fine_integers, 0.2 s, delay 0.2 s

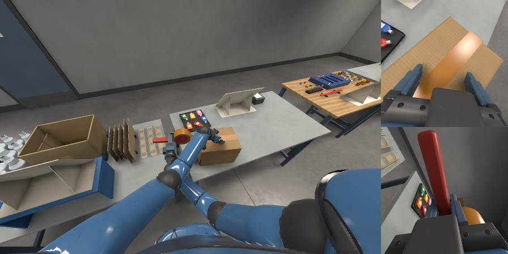R 646 37 240, 100 -5 0, -1 -6 100, 26. L 616 -281 217, 33 -56 -76, -86 -51 0, 94. Base. Head -9 47. Camera 109 -12 911, 67 -11 -73, -16 -99 0
64559,3722,24015,12731,11420,12225,2629,61570,-28077,21705,23191,-13157,8537,9394,0,0,0,-1596,8217

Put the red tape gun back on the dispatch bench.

64620,3299,20674,12624,11524,12087,0,61520,-27952,21265,23252,-13191,8461,9400,5,5,-2,-1596,8218
